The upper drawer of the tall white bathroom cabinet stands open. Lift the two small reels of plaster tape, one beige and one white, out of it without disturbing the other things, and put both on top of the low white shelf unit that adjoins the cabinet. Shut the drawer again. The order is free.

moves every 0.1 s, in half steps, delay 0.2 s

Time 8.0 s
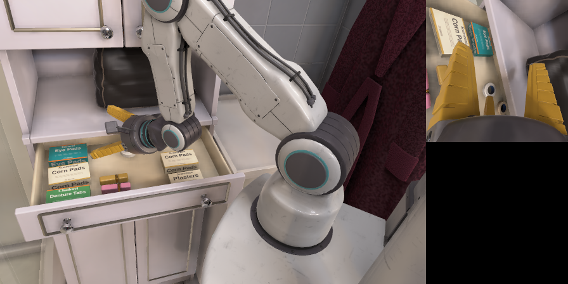C538 R449632413428550548481419556101e487536387

R482516525511500508500
R477520532516500512500
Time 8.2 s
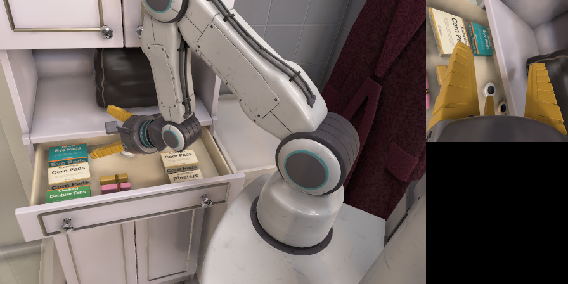C538 R448632413428549549482419555101e486536388

R477520532516500512500
R485524521509500507500
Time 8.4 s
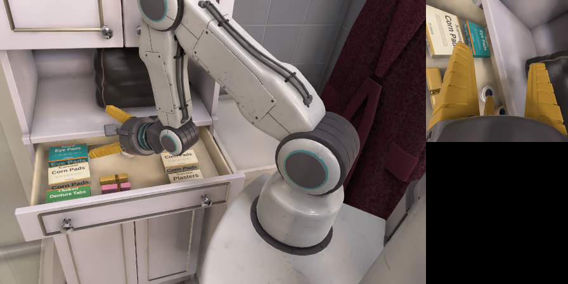C538 R446634416426544551485416551101e485540389

R495524509505500503500
R500516502
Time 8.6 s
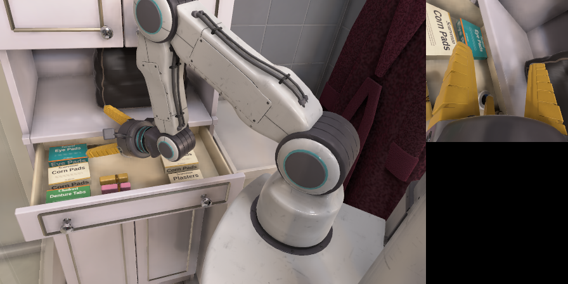C538 R444636419425539553488412547101e483546392

R504508497498500500500
R511506482495500497500
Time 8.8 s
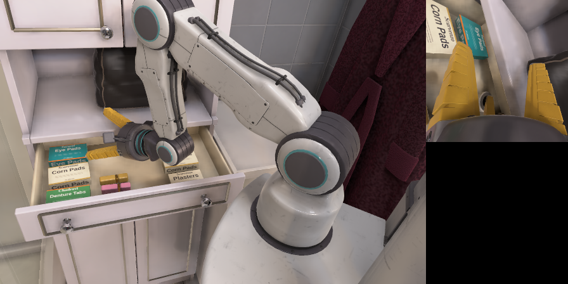C538 R443638420424537554489412546100e482550393

R521506466491498495500
R529506455485498494500
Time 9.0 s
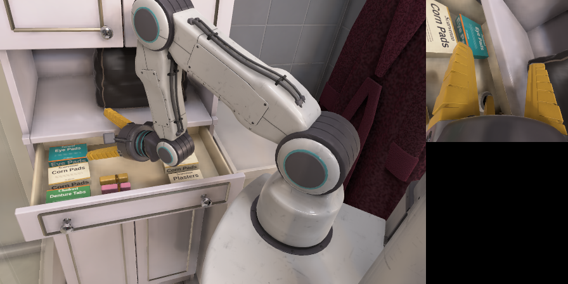C538 R444638419424538553488412546100e482550393

R534506448480500491500
R532506448480500489500
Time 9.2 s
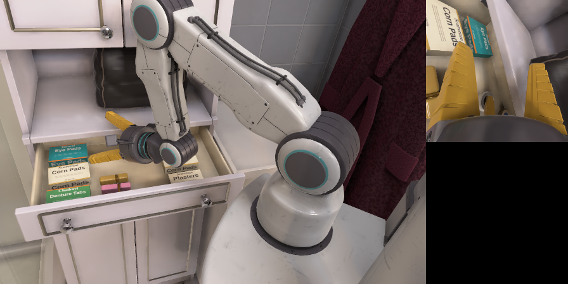C538 R446639416425541552486414549100e482549392

R528504457482500491500
R516494473489500494500
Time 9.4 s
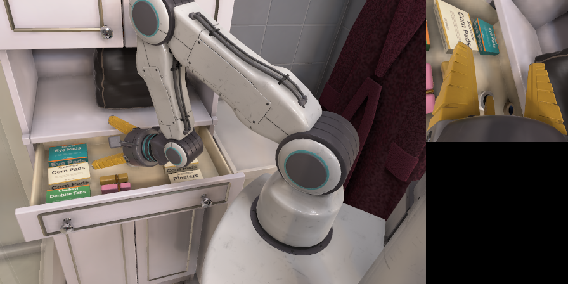C538 R450639410426548548483418555100e482547390

R504480489495500495500
R496468501498496488500
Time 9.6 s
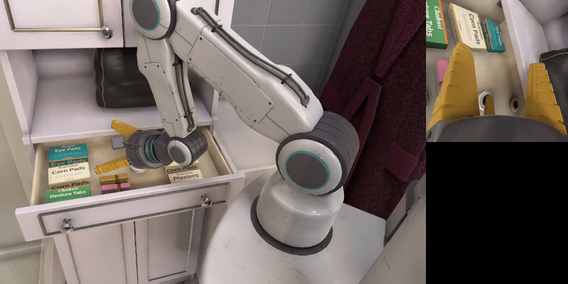C538 R453639406428553545480422559100e482543388

R495464505497494480492
R499470506498492472500
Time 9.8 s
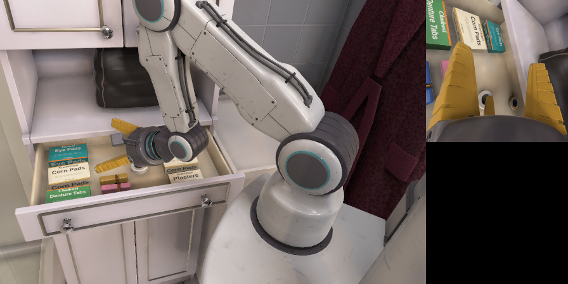C538 R453636406429555544478423560101e483540387

R505484505497488468484
R511496502497488466500
